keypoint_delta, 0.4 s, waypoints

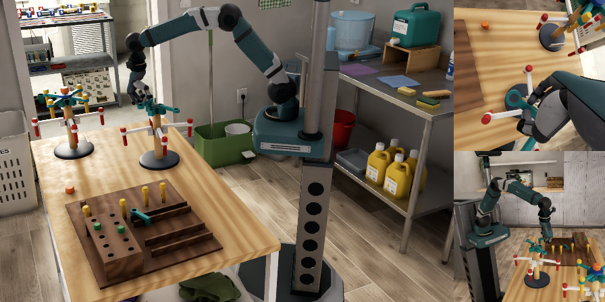R -308 701 1750, 55 79 -29, -69 62 38, 5, tips 18 32 106, 18 59 108, 6 45 65. Base. Camera 978, 0 46 89, 100 0 0

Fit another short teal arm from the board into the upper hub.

R500506500497502501503497498t500501499i500497499m500500500 B500500500
